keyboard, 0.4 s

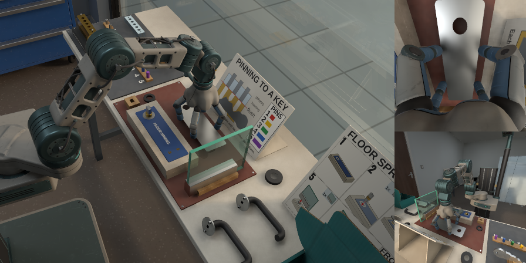R 71 953 916, 0 100 0, 96 0 -26, 105, tips 0 -62 157, 62 0 157, 0 62 157, -62 0 157. Base. Camera 984, 5 74 67, 100 -7 0

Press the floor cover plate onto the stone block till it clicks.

> x22 thumb 0 9 -1 index -13 0 -1 middle 0 -14 -1 ring 13 0 -1
